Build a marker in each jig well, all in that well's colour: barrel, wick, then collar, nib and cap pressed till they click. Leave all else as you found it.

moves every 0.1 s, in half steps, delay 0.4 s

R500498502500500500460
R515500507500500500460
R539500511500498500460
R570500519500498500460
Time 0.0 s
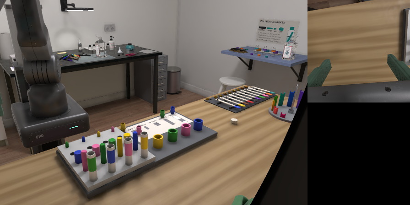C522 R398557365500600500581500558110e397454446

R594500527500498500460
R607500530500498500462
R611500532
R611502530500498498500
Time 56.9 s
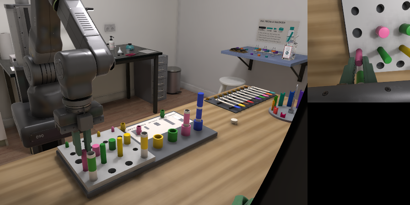C522 R453589383499600500578500563014e424462440

R556446546
R573458559
R583474566
R590484569
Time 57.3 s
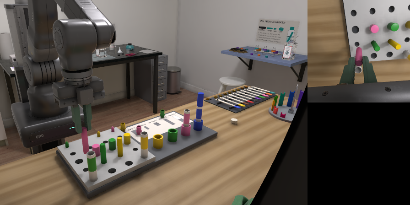C522 R454573384500600500578500563014e417457449

R590494571
R590496571
R590498571
R590496571
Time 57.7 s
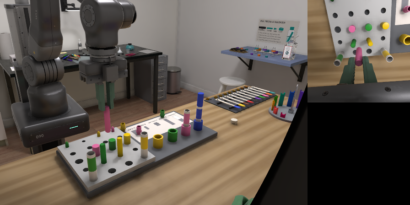C522 R470561396499600500578501563014e418455456

R590498571
R588496571
R588496571
R588496569
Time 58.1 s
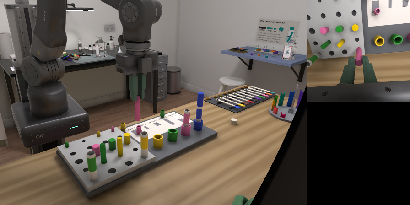C522 R487560410499600500578501563014e425457460

R585498566
R577502562
R556514546
R532524528
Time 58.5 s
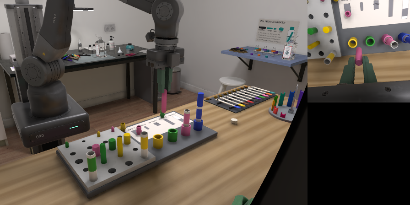C522 R509560427499600500578501563014e436460464

R513516511
R502504504
hold
hold
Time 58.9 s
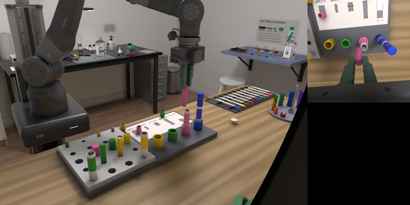C522 R526561440499600500578501563014e446466468

hold
hold
R496498498
hold
R496498500
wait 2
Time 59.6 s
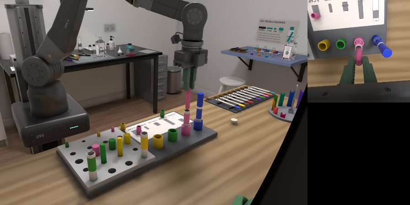C522 R528564441500600500578500563014e448467469

R498504500
R500512500
R500516500
R498520500
R498536500
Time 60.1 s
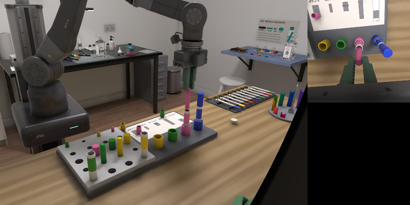C522 R528564441500600500578500563014e448467469

R498552500
R498560500
R498556500
R498540500
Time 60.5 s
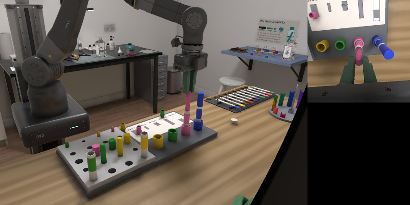C522 R528567441499600500578500563014e450468468

R496522500500500498533
R496508500
hold
hold
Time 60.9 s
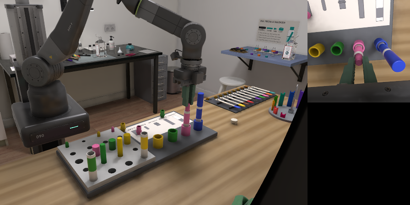C522 R528578441499600500578501563014e455471468

hold
hold
hold
hold
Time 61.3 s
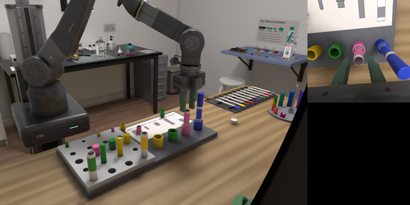C522 R528583441500600500578500563045e456472467

R490478501500500500481
R478462500
R454468498
R427490496
R409512495
R399528496
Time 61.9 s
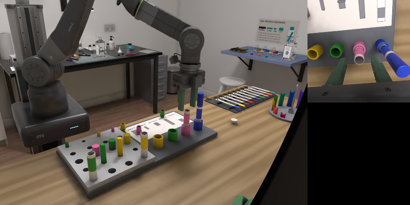C522 R527580441500600500578500563047e455471468

R393536496
R395538496
R404542497
R417548496
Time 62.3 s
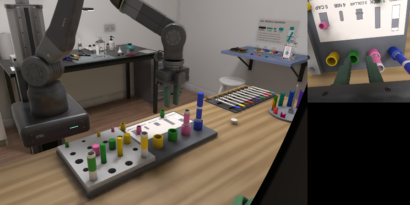C522 R511579440500600500578500562028e445465468

R446548498
R472542498
R490524499
R496508500
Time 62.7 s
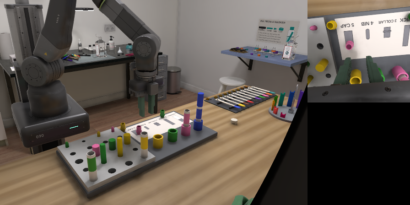C522 R490589439500600500578500563028e436460467

hold
R498498500
hold
hold
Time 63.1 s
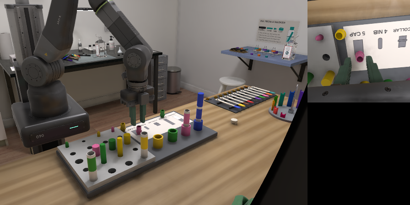C522 R485596439500600500578500563028e439462466

R500498500
hold
R500500500
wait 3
R500514500
R500530500
R500532500
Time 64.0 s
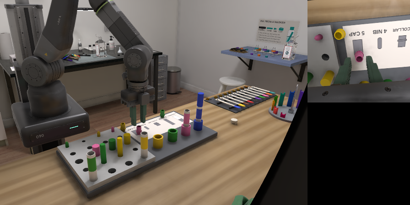C522 R485596439500600500578500563028e439462466

R500522500
R498512500
hold
hold
R496498500500500500480
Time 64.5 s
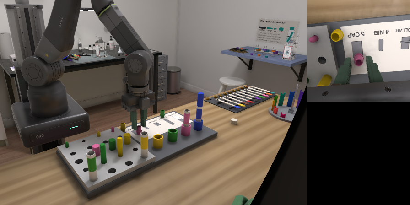C522 R486601439500600500578500563028e443464465

hold
hold
hold
hold
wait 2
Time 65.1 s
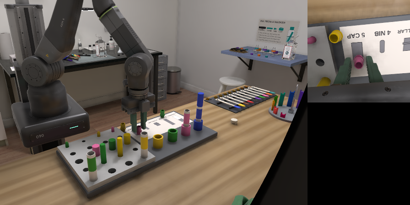C522 R486603439500600500578500563028e445465465

hold
R504474500
R514448499
R536428501
R562424503
R585430503
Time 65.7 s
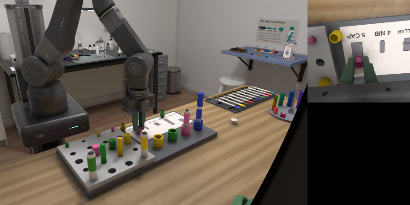C522 R486602439500600500578500563016e445465465

R595440505
R599446504
R599448504
R591456505
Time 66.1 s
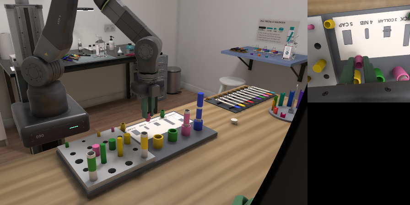C522 R496587439500600500578500562016e439461467

R577472504
R552498502
R530518500
R512518501
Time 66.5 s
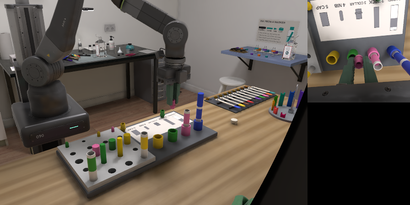C522 R518576440499600500578501563016e445465468

hold
hold
hold
R498498500
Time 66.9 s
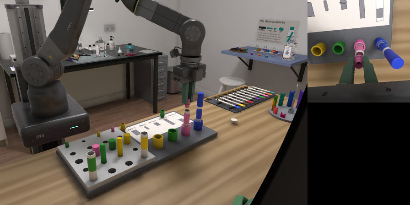C522 R528576441499600500578500563016e453470468

hold
R498502500
R498508500
R496514500
R496516500
R498518500
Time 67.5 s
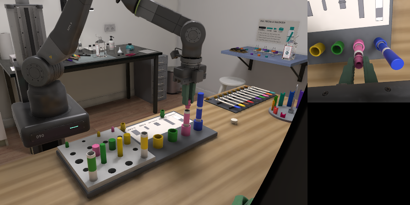C522 R528577441500600500578500563016e453470468

R498522500
R498524500
R496528500
R496530500
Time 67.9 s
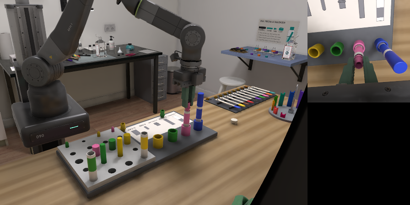C522 R528579441500600500578500563016e454471468

R496530500
hold
hold
R498514500
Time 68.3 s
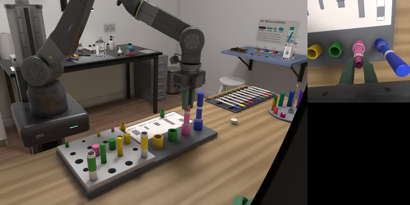C522 R528581441500600500578500563016e456472467

R498500500500500502533
R498498500
hold
hold
hold
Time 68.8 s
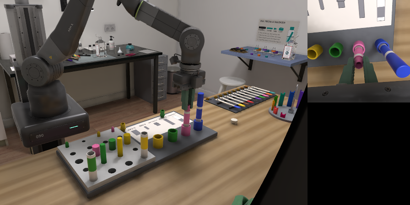C522 R528581441500600500578500563016e456472467

hold
hold
hold
hold
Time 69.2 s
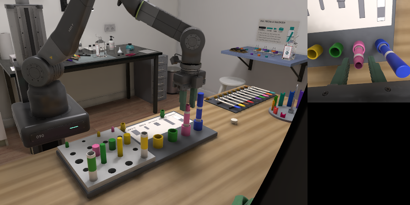C522 R528581441500600500578500563046e455472468

R496474500
R490452499500500500473
R472446498
R452458498
R425478496
R403500493
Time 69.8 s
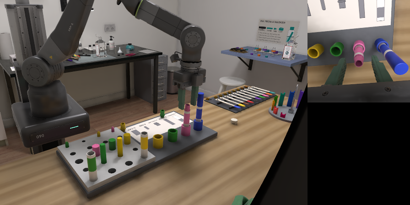C522 R528580441500600500578500563049e455471468

R391518492
R389528493
R391532494
R391532494500500500500
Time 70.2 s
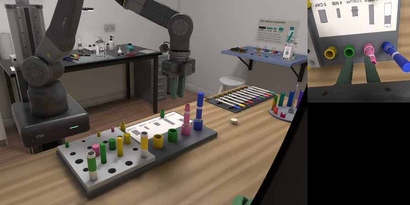C522 R519571440500600500578500563022e444464468

R389534493
R391536492
R399546494
R409556495
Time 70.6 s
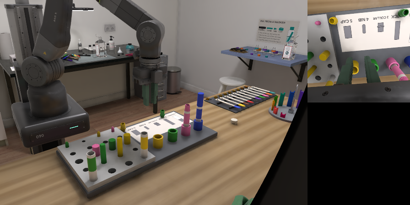C522 R493578439500600500578500563022e431458468

R433566495
R458570497
R480560498
R492542499
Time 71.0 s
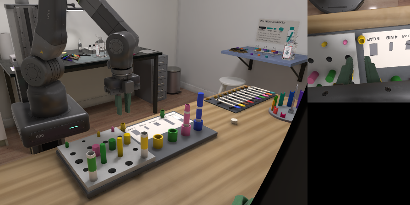C522 R470587437500600500578500563022e423455468

R498522500
hold
hold
R498498500
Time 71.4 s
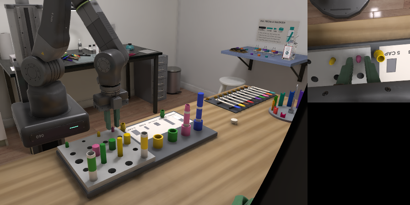C522 R463600437500600500578500563022e431458464

R498498500500500500478
hold
hold
hold
hold
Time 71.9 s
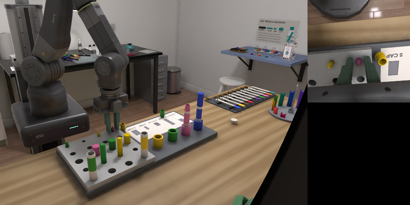C522 R462602437500600500578500563022e434460463

hold
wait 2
R500474500
R506448500
R526430502
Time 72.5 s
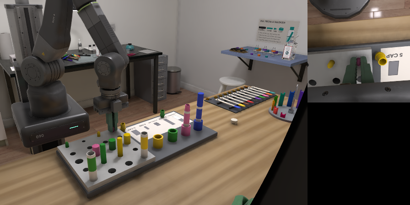C522 R462602437500600500578500563007e434460463

R552426504
R577434506
R595448507
R605456506
R607458506
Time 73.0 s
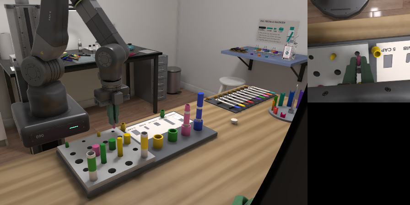C522 R465593437500600500578500563007e425456466

R607458508
R607460508
R605460506
R605460506
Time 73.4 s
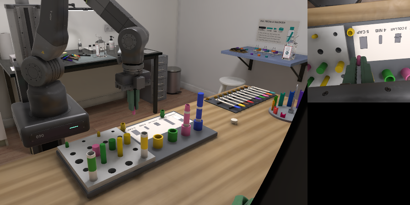C522 R484581438499600500578501563007e427456468

R597466507
R587480505
R560504503
R534522501
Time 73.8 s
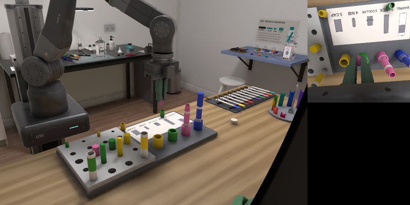C522 R508572439499600500578501563007e437461468

R512518501
hold
hold
hold
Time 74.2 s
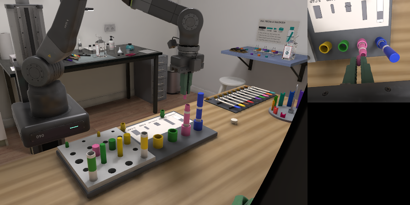C522 R526568440499600500578501563007e449467468

hold
hold
hold
hold
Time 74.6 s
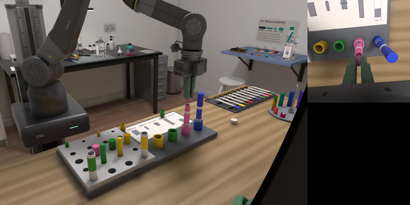C522 R528571441500600500578500563008e451469468

hold
R496504500
R496512502
R496516502
R498516500
R498516500
R498516500
R498514500
